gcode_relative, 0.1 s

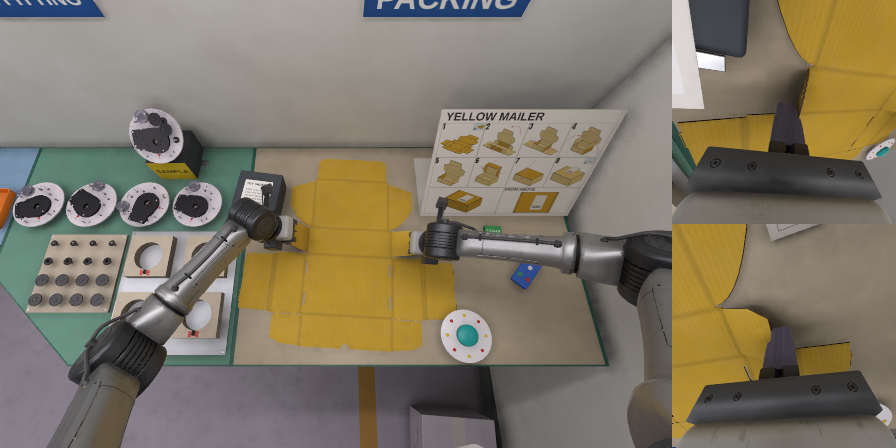R 413 -283 42, 24 -7 -97, -28 -96 0, 0. L 503 58 57, 4 -32 -95, -25 -92 30, 0. Base. Head -11 69. Camera 215 -11 835, 36 -7 -93, -20 -98 0

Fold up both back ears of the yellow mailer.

T1 G91 G1 X0.0 Y0.0 Z0.0 A0.0 B0.0 C0.0 S0.1
T2 G91 G1 X-2.5 Y-9.5 Z2.8 A-0.4 B2.0 C-0.4 S0.0
